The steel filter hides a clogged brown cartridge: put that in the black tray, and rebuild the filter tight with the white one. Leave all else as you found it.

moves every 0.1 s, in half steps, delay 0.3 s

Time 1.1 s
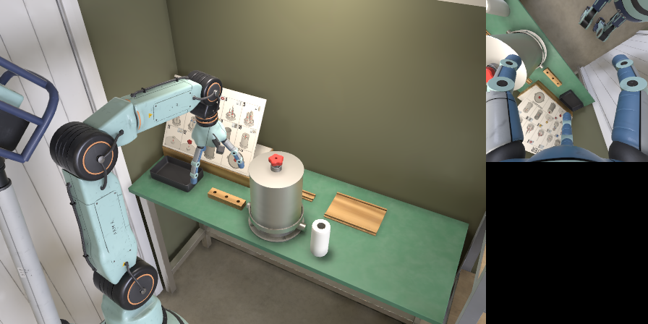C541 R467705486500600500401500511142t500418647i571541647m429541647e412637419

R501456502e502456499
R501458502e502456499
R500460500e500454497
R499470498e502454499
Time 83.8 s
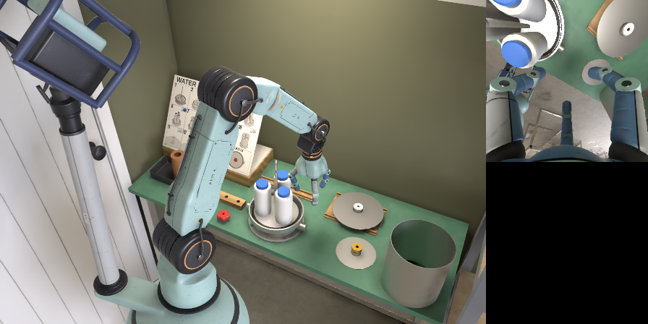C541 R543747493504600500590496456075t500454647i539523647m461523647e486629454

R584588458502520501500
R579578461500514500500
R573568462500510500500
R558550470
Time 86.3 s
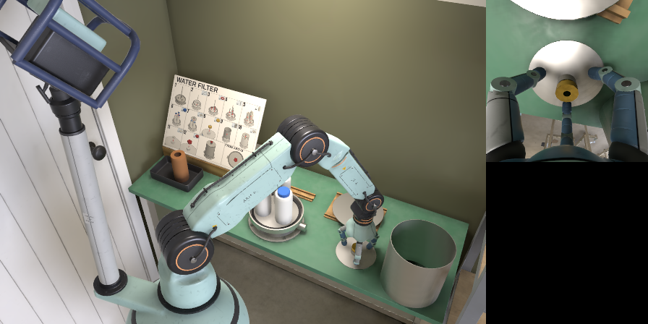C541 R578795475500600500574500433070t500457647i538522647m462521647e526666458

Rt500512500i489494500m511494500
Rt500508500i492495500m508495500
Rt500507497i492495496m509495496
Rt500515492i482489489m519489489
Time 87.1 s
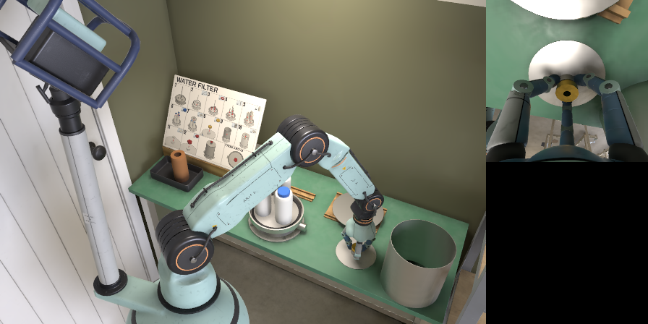C541 R578795475500600500574500433026t500479647i518511647m482511647e526666458

R485418508500496500500t500523487
R473404517500488500500
R462402523500480500500
R454404527500472500500
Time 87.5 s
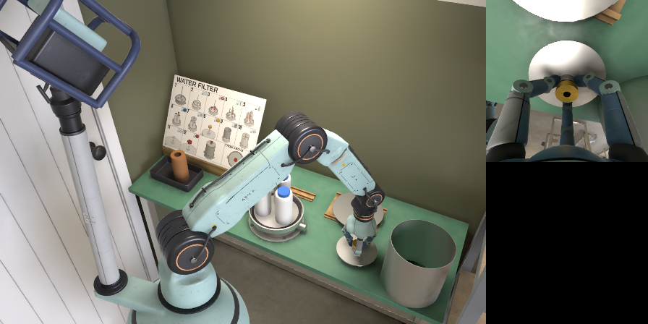C541 R578790475500600500574500433024t500480646i517510645m483511646e524662457

R450404529500464500500
R448406532499458502500
R444410534499454502500
R441412537499450502500
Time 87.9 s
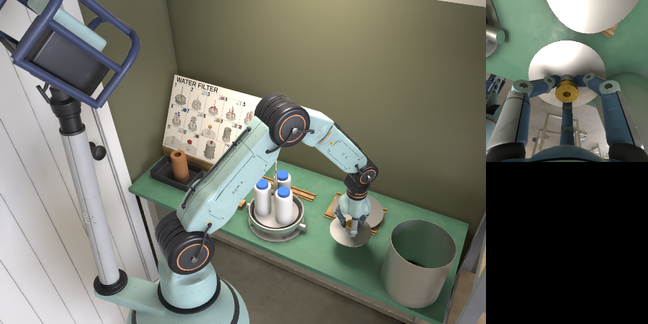C541 R572772479500600500581500441024t500480646i517510645m483511646e512647456

R441414537500448500500
R438416537502446501500
R435416537500444503500
R436420540499446502500
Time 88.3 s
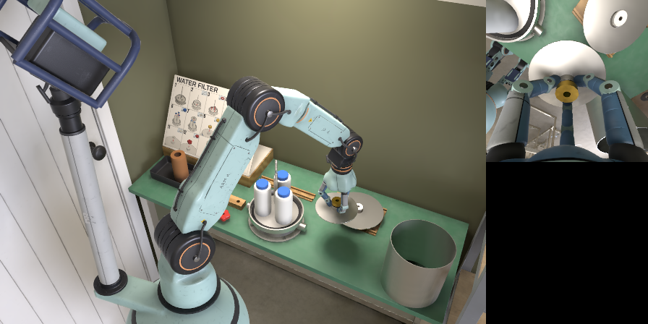C541 R558750487501600500597499475024t500480646i517510645m483511646e497635454

R433422543499448502500m526482480
R430424543499450502500
R427426544502454501500
R423434546502460501500
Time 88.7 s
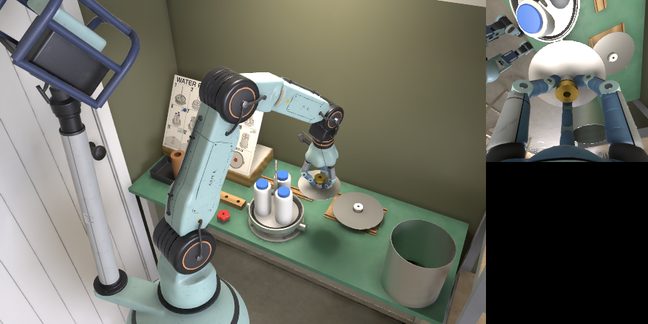C541 R545732495501600500599499515024t500480646i517510645m483511646e483627451

R419446547499466502500
R426470545499474502500i474482482
R437502539502482501500
R457526527502490501500
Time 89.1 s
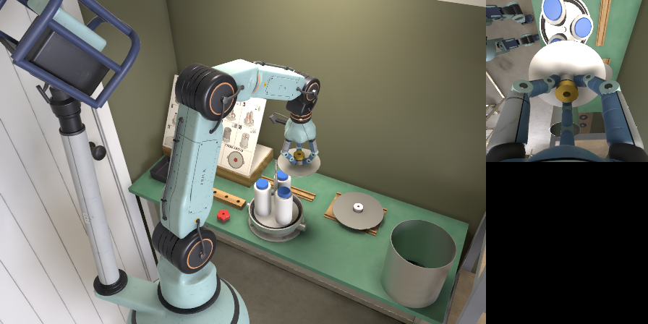C541 R529717505501600500588499548024t500480646i517510645m483510646e472622447

R476538514
R491532505502498501500
R497514500
Rm525482481
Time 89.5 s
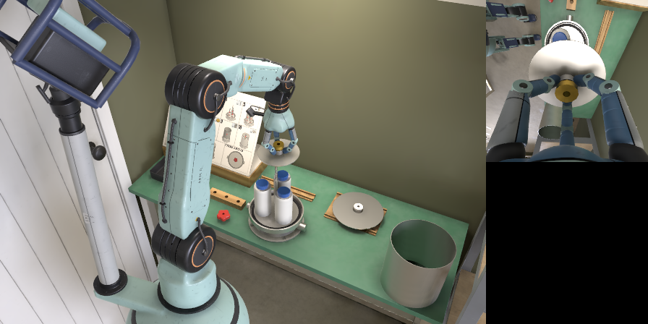C541 R515716513501600500580500560024t500480646i517510645m483510645e468622448

hold
hold
R500506500499500502500
R501514498497500503500
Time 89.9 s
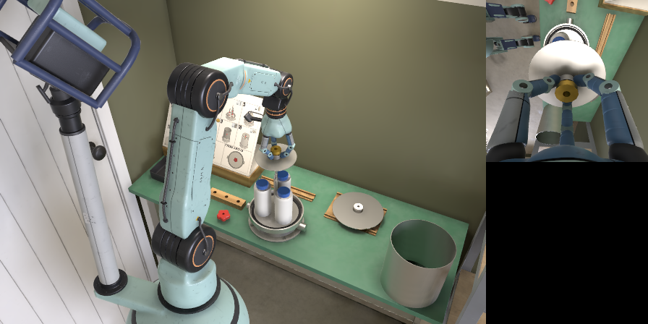C541 R514721514500600500579500561024t500480646i517510645m483510645e469622449

R503516500
R503514500
R498516499
R498520499
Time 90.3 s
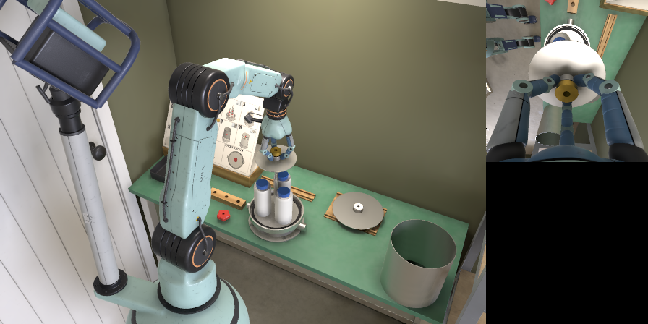C541 R514722513500600500579501561024t500480646i517510645m483510645e470623450

R498520499
R500516500
R500520500
R500528500t500524486i475482481m525481481
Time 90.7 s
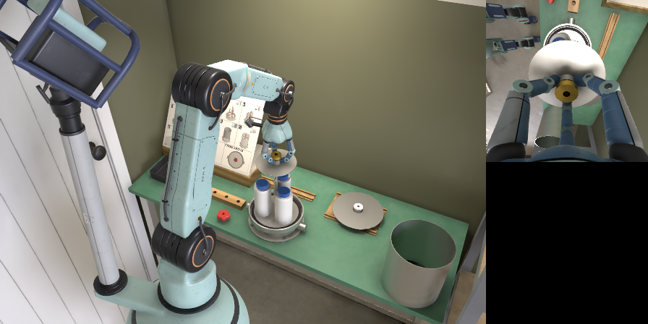C541 R514726513499600499579501561024t500480646i517510645m483510645e471624452

R498544499
R498556499
R500554500
R501546498
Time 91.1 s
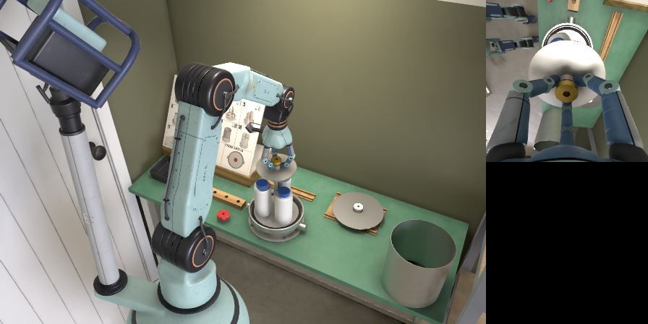C541 R515732513499600499579501561024t500480646i517510645m483510645e472625454

R501534498
R498522499
R498510499
hold
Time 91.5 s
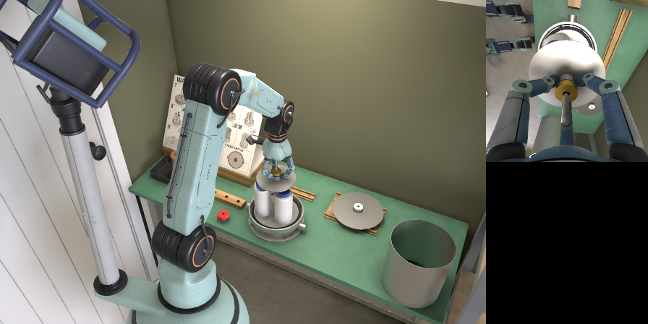C541 R515745513499600499579502561024t500479646i517509645m483509645e476628459

hold
R500500500t500519491i481486488m520486487
R500498500t500507498i493495497m507495497
Rt500499500i501500500m499500500
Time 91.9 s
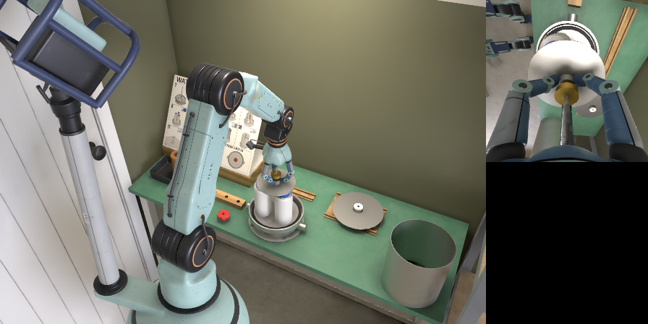C541 R515748513499600499579501561024t500479646i517509645m483509645e477629460

R502496501t500497500i502501500m498501500
R506494505t500495499i504502499m496502499
R512492510t500483500i515509500m484509500
R523488516t500469499i525515501m475515501
R529484521t500460498i530518501m470518501
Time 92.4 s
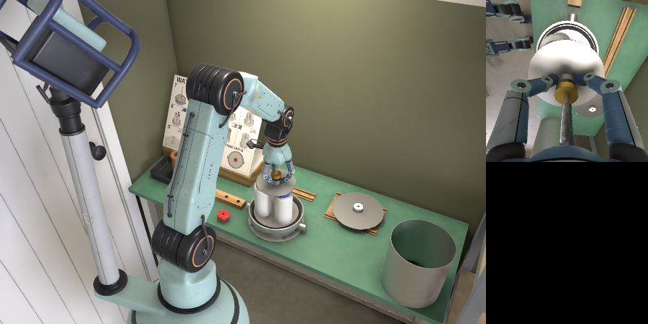C541 R515748513499600499579501561029t500477647i519511646m481510646e477629460

R526486522501500498500t500477499i522513500
R522488521t500492500
R512492533t500502501
R506494546
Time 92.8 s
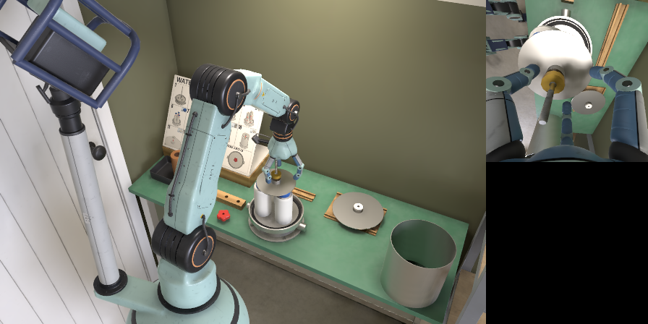C541 R519745517499600499579501561084t500445646i541524647m458524647e479630462

R516498547
R532500534501500498500t500505501
R543502507t500506501
R547502484t500507501
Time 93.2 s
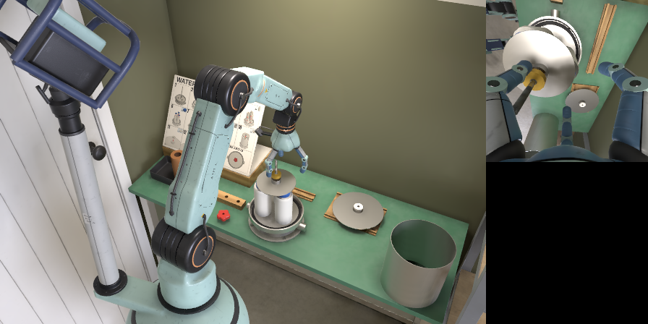C541 R522743524499600499579501561110t500434646i553531646m447530647e480633465

R535502461
R515500450
R490498455t500497500
R469500469t500494499
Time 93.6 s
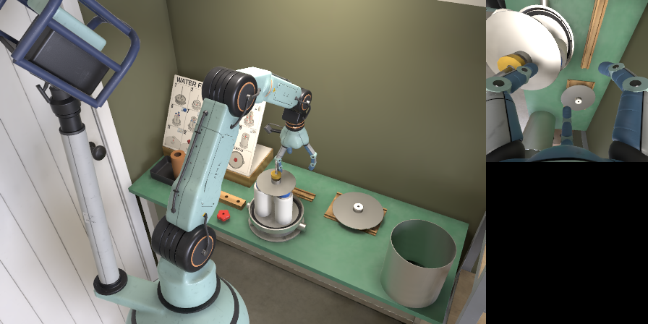C541 R531743526500600500580500560104t500443647i553531646m447531647e484636468

R458500491t500493499
R451502512t500490499
R458500538t500491499
R479500553t500499500
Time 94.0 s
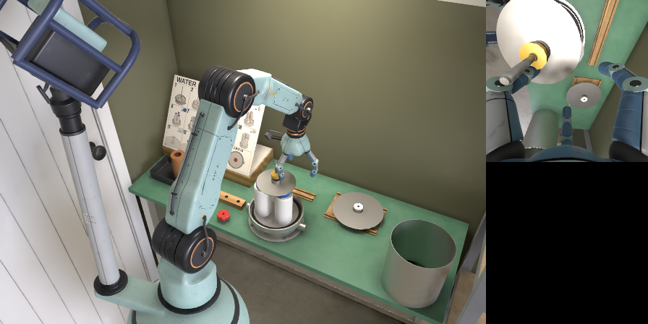C541 R530743518500600500579500561102t500445647i553531646m447531647e483633463

R509502546t500503500
R530502530t500504501
R543502507t500506501
R546500486t500508501
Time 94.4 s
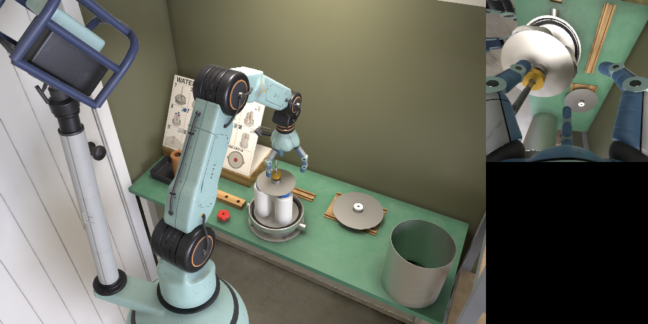C541 R522743525500600500579500562111t500433646i553531646m447531647e480633465

R539502459t500507501
R521502447
R490500453t500497500
R467500468t500496500
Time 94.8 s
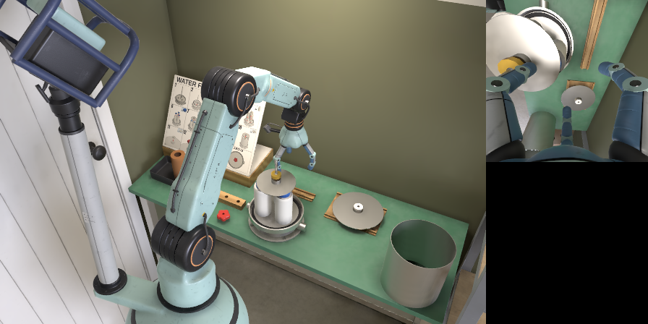C541 R530743527500600500580500560105t500442647i553531646m447531647e484636468

R455500491t500493500
R452500515t500491499
R460500539t500493499
R481500552
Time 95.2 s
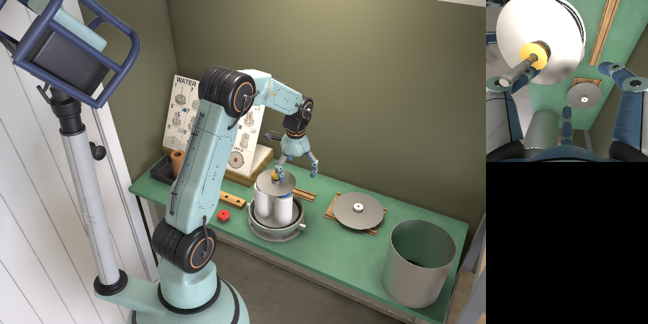C541 R529743518500600500579500561103t500444647i553531646m447531647e483633463

R510502545t500503500
R531502531t500504500
R543502507t500506501
R546500486t500508501
